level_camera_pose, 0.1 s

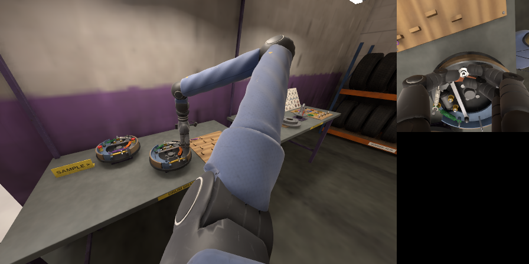R -89 470 728, 0 100 0, 18 0 -98, 9, tips 0 -17 159, 15 17 160, -15 11 160. Base. Head -76 27. Camera 577, 0 46 89, 100 0 0
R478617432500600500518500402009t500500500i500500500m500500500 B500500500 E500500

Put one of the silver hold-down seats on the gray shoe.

R478619432500600500518500402000t500504498i500495498
